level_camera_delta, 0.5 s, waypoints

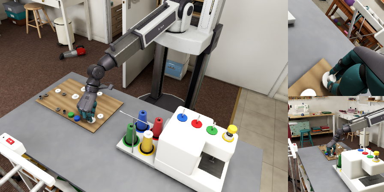R -218 755 693, -1 100 -1, -32 -1 -95, 11, tips 15 33 122, 24 60 122, 7 57 123, -8 30 72, -17 31 64. Base. Camera 798, 4 65 76, 100 -6 0

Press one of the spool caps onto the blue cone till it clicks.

R500490500500500500489t500506499i500497500m500496498r500499496l501500498 B500501500
